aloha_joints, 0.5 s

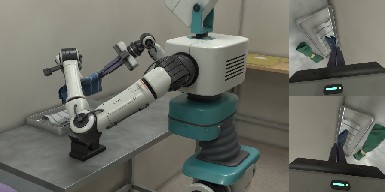R joints 45 19 -27 112 -137 86 125, 577 -52 1019, 62 50 -61, -71 0 -71, 4. L joints 43 41 -23 110 -112 72 114, 578 149 1019, 57 -58 -58, 71 -1 71, 4. Torso joints 335. Base. Camera -570 1328 1446, 53 -80 -28, -83 -56 3
[0.754, 0.714, -0.407, 1.913, -1.957, 1.265, 1.997, 0.03, 0.794, 0.336, -0.475, 1.956, -2.399, 1.499, 2.173, 0.03, 0.335, 0.000, 0.000, 0.000]

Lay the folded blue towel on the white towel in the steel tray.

[0.786, 0.687, -0.425, 1.839, -1.957, 1.257, 1.955, 0.01, 0.818, 0.321, -0.481, 1.883, -2.398, 1.468, 2.140, 0.01, 0.335, 0.000, 0.000, 0.000]
